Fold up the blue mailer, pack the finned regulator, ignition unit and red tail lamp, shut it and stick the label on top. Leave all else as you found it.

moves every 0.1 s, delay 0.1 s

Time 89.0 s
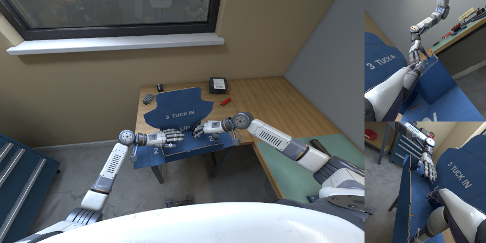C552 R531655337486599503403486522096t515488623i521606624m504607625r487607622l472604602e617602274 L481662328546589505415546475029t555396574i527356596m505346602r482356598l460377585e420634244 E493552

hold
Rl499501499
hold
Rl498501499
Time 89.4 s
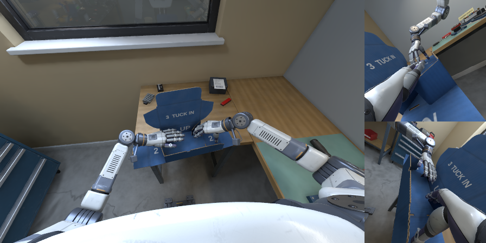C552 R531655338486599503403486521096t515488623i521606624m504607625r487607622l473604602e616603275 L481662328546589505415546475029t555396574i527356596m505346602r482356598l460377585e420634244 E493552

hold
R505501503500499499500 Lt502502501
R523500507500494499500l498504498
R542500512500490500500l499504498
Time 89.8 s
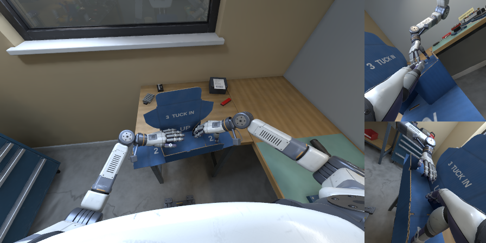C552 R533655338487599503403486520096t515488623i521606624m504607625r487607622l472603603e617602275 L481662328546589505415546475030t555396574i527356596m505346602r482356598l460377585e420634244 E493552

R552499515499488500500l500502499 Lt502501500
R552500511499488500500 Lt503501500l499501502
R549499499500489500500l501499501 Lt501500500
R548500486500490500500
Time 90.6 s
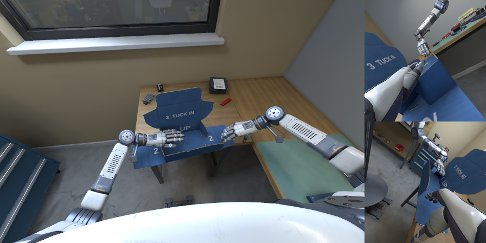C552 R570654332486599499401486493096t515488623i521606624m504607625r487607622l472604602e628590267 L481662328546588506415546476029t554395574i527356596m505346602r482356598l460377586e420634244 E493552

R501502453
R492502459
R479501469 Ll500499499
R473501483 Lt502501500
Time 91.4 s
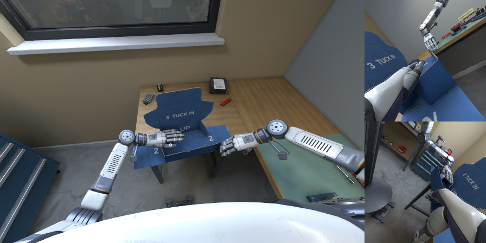C552 R564655318487599499401487493096t515488623i521606624m504607625r487607622l473604602e634581258 L481662328546589505415546476029t553395574i527356596m505346602r482356598l460377585e420634244 E493552

R472500529l499500500
R468500524500498500500l499500500
R466500521500494500500l499500500 Lt503501501
R465501518500489500500l499501500e475521530 Lt502500501l500498497
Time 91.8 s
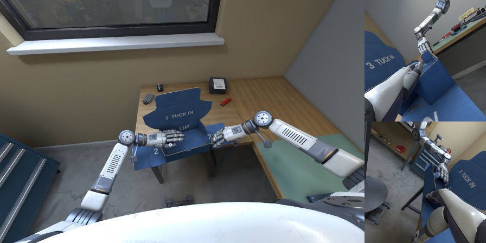C552 R553655329486599498401486491096t515488623i521606624m505605626r488606622l472604603e626593267 L481662328546589505415546475028t550394573i527356596m505346602r482356598l460378587e420634244 E493552

R463501509500488500500
R463501500500489500500 Lt500500501l500498496
R470501490i500505498 Lt502501500
R484501489 Lt501500500l499498495
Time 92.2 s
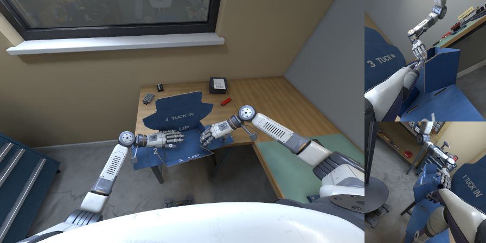C552 R539655331486599496404486476096t515488623i521604625m504607625r487607622l472603603e617600277 L482663327546588507415547476029t553395575i527356596m505346602r482356598l461378586e421634243 E493552

R508500500i500503499l500501499 Lt502500500l499497495
R523500511500500500500 Lt502501500l499497494
R519500512i500504499 Ll499497494
Ll499497493
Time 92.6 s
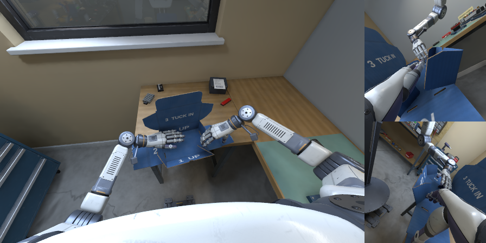C552 R542654331486599496404486476096t515488623i521607624m504607625r487607622l473601604e617600277 L481663327546588508415547476030t555396574i527356596m505346602r482356598l460376584e421634243 E493552

Ll499497494
Ll499497493
Ri501501500 Ll499497494
R500501502 Ll499497493
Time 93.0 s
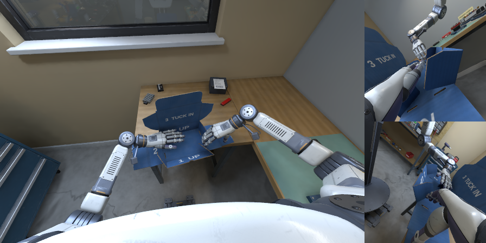C552 R543654331486599496404486476096t515488623i521606624m504607625r487607622l473601604e617600277 L482663327546588508415547476030t556396574i527356596m505346602r482356598l459373580e421634243 E493552

R494496515501501497500 Ll499498494
R487488531501503493500 Ll499498495
R484482530501507489500 Ll499499496
R487480514501511486500 Ll499499496
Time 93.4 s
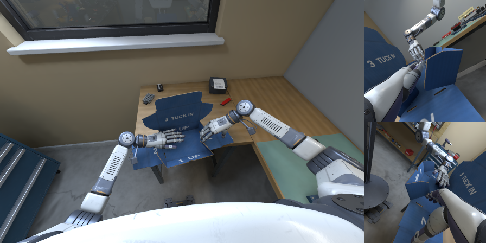C552 R540651339492600498403492478096t515488623i521607624m504607625r487607622l473601604e614600281 L481663327546588507415547476030t556396574i527356596m505346602r482356598l459371577e420634243 E493552

R491481498501513485500i500499500 Ll499500497
R493480493501514486500 Ll500500497
R493481493500514486500
R492482495500514486500 Ll500500498
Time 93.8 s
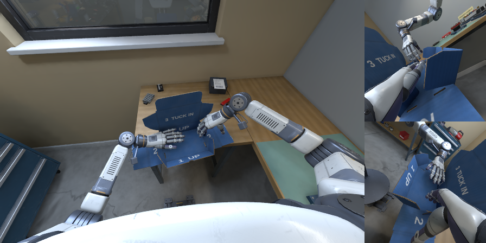C552 R537643338512599499401512496096t515488623i521606624m504607625r487607622l473601604e613597287 L481663327546588507415547476030t556396574i527356596m505346602r482356598l458371576e421634243 E493552

R492483495499514486500 Ll501502502
R492484495499514487500 Ll501503505
R491490496497515489500 Ll501503505
R489498497495516491500 Ll501502504
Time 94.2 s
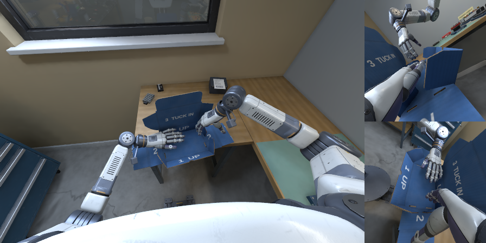C552 R535636335530595494406530515096t515488623i521606624m504607625r487607622l473601604e610595292 L481663327546588507415547476030t556396574i527356596m505346602r482356598l459373578e421634243 E493552

R489504498493517493500 Ll501502504
R489506498492517494500
R489506498492517494500 Ll500502503
R489506498492517493500 Ll500502503
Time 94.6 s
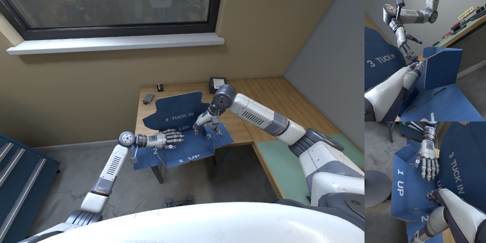C552 R531637333535591478415541533096t515488623i521606624m504607625r487607622l473601604e604597296 L482663327546588507415547476030t556396574i527356596m505346602r482356598l460375581e421634243 E493552

R489506499492517493500
R488506498492518494500 Ll500502502
R489506499492518494500 Ll500502502
R489506498492517494500 Ll500501502
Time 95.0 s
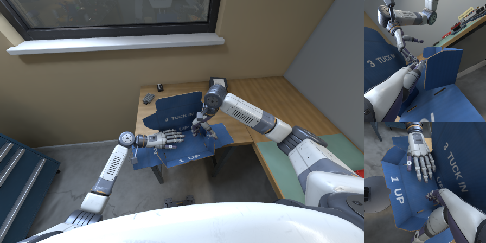C552 R526638331536584459429553547096t515488623i521606624m504607625r487607622l473601604e597599300 L482663327546588507415547476030t556396574i527356596m505346602r482356598l460377584e421634243 E493552

R490506498492517493500 Ll499498499
R489506498493517493500 Ll500499500
R491509499494514495500 Ll500502503
R491513499495510496500e491503502
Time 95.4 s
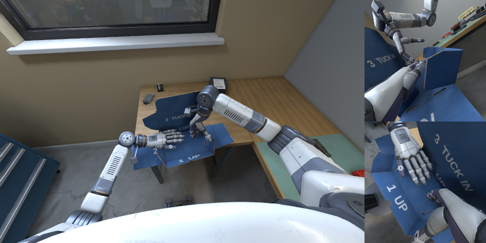C552 R522640329531576443447564556096t515488623i521606624m504607625r487607622l473601604e591601303 L482663327546588508415547476030t556396574i527356596m505346602r482356598l460375583e421634243 E493552

R493518499497506498500 Ll500503503
R494521499 Ll500503503
R495524499 Ll500501501
R495524500
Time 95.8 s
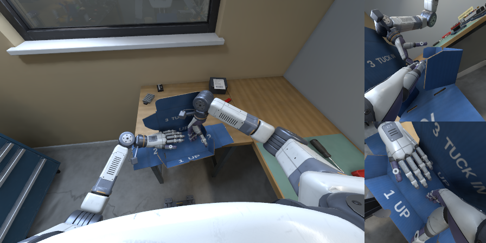C552 R519647328529573438453567557096t515488623i521606624m504607625r487607622l473601604e588603303 L482663327546588508415547476030t556396574i527356596m505346602r482356598l460379587e421634243 E493552

R496517501 L499504499
R499513499 L500495499l501500500
Rm500507499r501508498 L500481501
Rm500509499r501511498 L500466502l500499499
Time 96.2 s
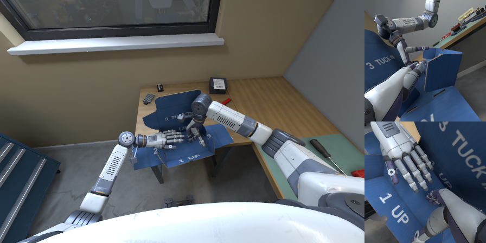C552 R518651329528575440452565559096t515488623i521603625m504599626r487599623l473601604e587605302 L482662327547588506415546475030t556396574i527356596m505346602r482356598l460378586e420634243 E493552

Ri500504499m500511499r501513497 L503467486499496501500
Rm500513499r501515496 L507479464499490504500
Ri500505498m500514498r501516496 L511491446500486506500
Ri500506498m500515498r502518495 L512493442501485506500e504502427
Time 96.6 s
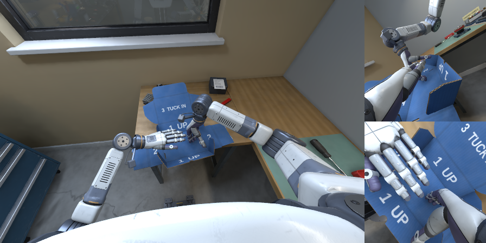C552 R518651329528576441452564560096t515488623i521603625m504600626r487599623l473601604e587605301 L483651318543590508416543467030t556396574i527356596m505346602r482356598l460377585e417634237 E493552

Ri500505498m500516498r502519494 L512494441501484506500e512497423
Ri499503499m500517497r502519494 L512494442500484506500e519491420
Ri499502499m499517497r502520493 L513500444500485505500e524483420
Ri499500500m499518497r502521493 L514509448500486504500e528476422
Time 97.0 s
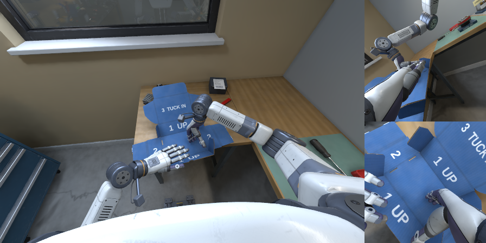C552 R518650329528576441452564560096t515488623i521605624m504601626r488601623l473601604e587605302 L488648294532593518422537450030t556396574i527356596m505346602r482356598l460377585e421633207 E493552

Ri499498500m499519496r501522492 L514522455500487503500e528470429
Ri500498501m499520496r501522492 L514533465500489502500
Ri500501500m499520496r501523492 L512541479499490501500e513478466
Ri501502500m499521496r501523491 L507543494499491500500e504491487
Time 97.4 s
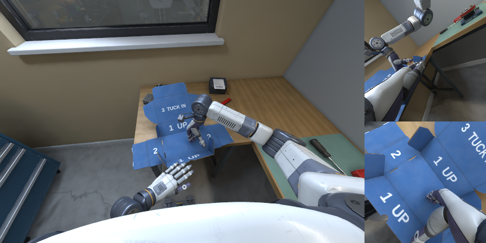C552 R518650329528576441453564560096t515488623i521604624m504603625r488603622l473601604e587605302 L493657277525594524431535437030t556396574i527356596m505346602r482356598l460377585e432622179 E493552

Rr501523491 L499528514500493500500e501505507
Rm499521495r501524490 L493510528e500515519
Rm499522495 L490494536e500518526
Rr501525489 L490489534l500499499e500517526
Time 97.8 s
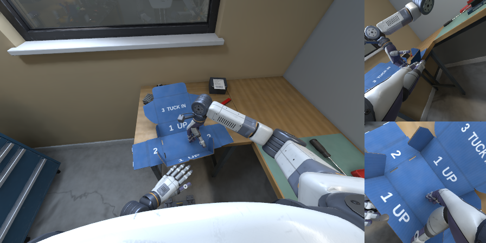C552 R518650329528576441453564560096t515488623i521606624m504603626r488604623l472601604e587605302 L493666282523594526436535432030t556396574i527356596m505346602r482356598l461377586e433622179 E493552

Rm499523494 L489490527499503500500l499499499e491514525
Rm499523494r501525489 L487496519499506500500l498499499
Rm499522494 L485500514500508500500l498501500
R501514498494499499500 L485501513500509500500l498502501
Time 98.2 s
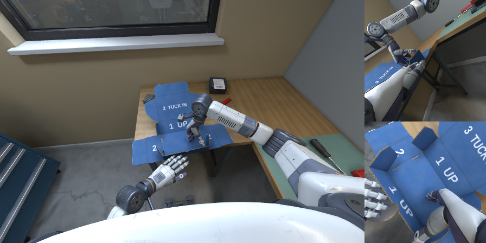C552 R518649329528577442452563561096t515488623i521606624m504608625r489610621l472602604e587605302 L488663290524594524432534435030t556396574i527356596m505346602r482356598l461378586e429628189 E493552

Rr500519491 L485501513499508500500l497499497
Rm499519495r499518492 L485501513499508500500
Rm499518496r499517492 L488502511499506499500l496497496
Rr499516492
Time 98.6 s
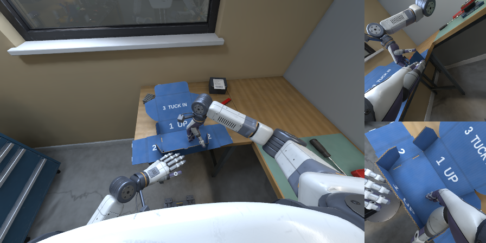C552 R517649329528577442452563561096t515488623i521606624m504609624r488611620l472602604e587605302 L483663294527594522425534444030t556396574i527356596m505346602r482356598l462378585e416629198 E493552

Rm499517496r499516493 L498501505l495498497
Rr499514494
Rm500516496 Ll495499498
R503515498494499499500r499512495 Ll495498498
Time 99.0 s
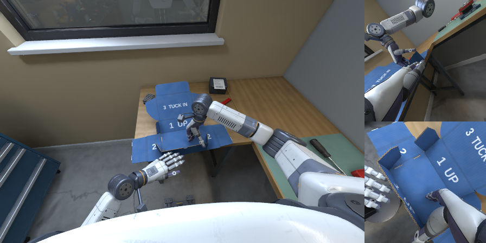C551 R517649329527577443452563561096t515488623i521606624m503609625r488612620l472602604e587605303 L482663294528594521424535445030t556396574i527356596m505346602r482356598l461377585e413629201 E493552

R504516496497499502500m500515497r499511496
R505517494499499504500r499510496 L498501504499500500500l495499498
R507517492501499505500m500514497r499509496 L496501506499502500500l495499498
R507517492501499505500r499508496 L492501508499505500500l495499497
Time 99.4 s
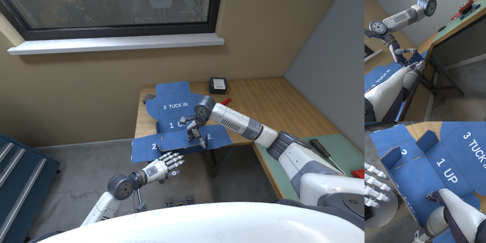C552 R518650329524582447449556565096t515488623i521606624m503609625r488612620l472602603e590605300 L482663294528594520424534446030t556396574i527356596m505346602r482356598l460377585e413628201 E493552

R506517491501499505500r499506497 L490501510499506500500l495499498
R506516491500499504500m501511498r499501500 L489501510499506500500
R505515492498500502500r500492503 L490501509499506500500
Rm501508500r501489504 L491501508499505500500l496500498
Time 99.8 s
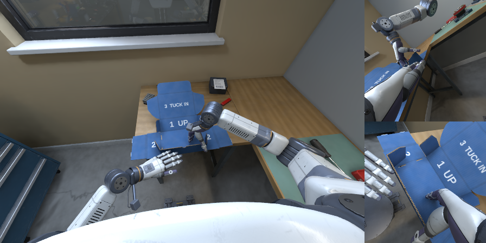C552 R519652327516589456444544570096t515488623i521606624m503613623r486618618l472602603e598606294 L478663296529594518419534453030t556396574i527356596m505346602r482356598l460376584e407627206 E493552

Rm501505501r501491503 L494501507l496500498
R502513497493499497500m501503501 L497502505499500499500l496499497
Rm501501502r500498501 Ll496500499
R503513496m501501502
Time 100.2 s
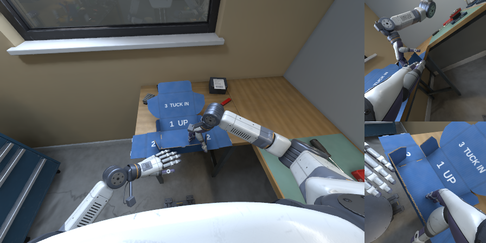C552 R519652327514589457443543570096t515488623i521606624m504613624r487608621l472603603e599607292 L477663297530594517417534456030t556396574i527356596m505346602r482356598l460376583e403626209 E493552

Rt500505501i500498501m501496502r500497500l500497501 Ll496501501
Rt500508501i500495501m500490501r500495500l500496502 L496494496498497501500
R502514496m500489501r500495500 L491485486498496502500l495500500
R502513496i500494500r500495500 L485473479497493503500l496501500e493487473
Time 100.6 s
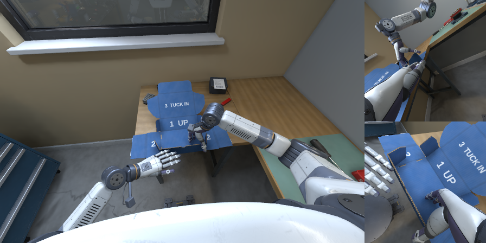C552 R519652327514589457443543570096t515494624i521602625m505610623r487603622l473597606e599606292 L476661295529594517417533455030t556396574i527356596m505346602r482356598l459377584e403626208 E493552

R502512496m499489503r500496500 L480464477496492504500e491484472
R503512496t499508502i500498501m499494503r500495500l499500500 L481463495495494502500l503501501
R502512498t500515502i500497502m500495503 L484469523494499499500l504500501
R501512500t500514502 L486473545493502496500
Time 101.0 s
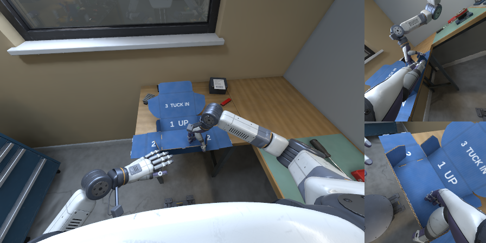C552 R518653327515589456443544569089t515496624i521598626m504601623r487597622l473595607e598607293 L468648291525596515421529446030t556396574i527356596m505346602r482356598l458378585e399621201 E493552

R501512501i500497500m500498502r500498500l500501500 L486475552492504494500
R502511500t499505500 L487475552493504494500e495505562
Rt499504500i500502499 L487474551493504494500
Rt498503500m499503501 L488474550493503494500
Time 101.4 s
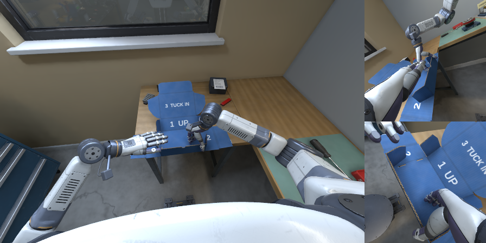C552 R518654328515588456443545569081t517499625i521594626m505596624r488594622l472595607e597607293 L463637309532595504420529448030t556396574i527356596m505346602r482356598l460378585e394623224 E493552

Ri500503500 L488476551493503494500
Rt498502501m499504502 L495491549493504494500
L506514544492504493500
Ri500503499 L515532540491504492500
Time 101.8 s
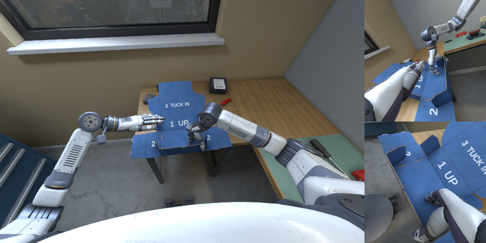C552 R518654328515588455443545569083t516497624i521595627m505596624r488594622l472595607e597607293 L460630328540591493420531449030t556396574i527356596m505346602r482356598l460378585e396621247 E493552

Rt499504500 L518539538491504492500
Rt499504500 L517536534490503494500
L514531528488502495500
L509522518485499497500
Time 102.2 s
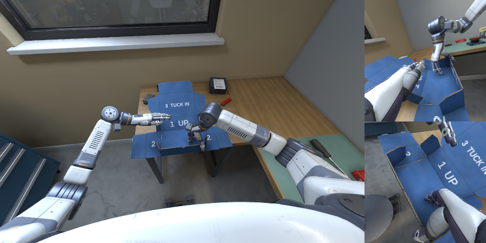C552 R518654328515588455443545569083t516497624i521595626m505595624r488593622l472595607e597607293 L467643341548585478420532449030t556396574i527356596m505346602r482356598l460378585e407623262 E493552

L505516509483497499500
L503511502484495501500
Ri500503499 L502510497486496501500
L502511493495499501500
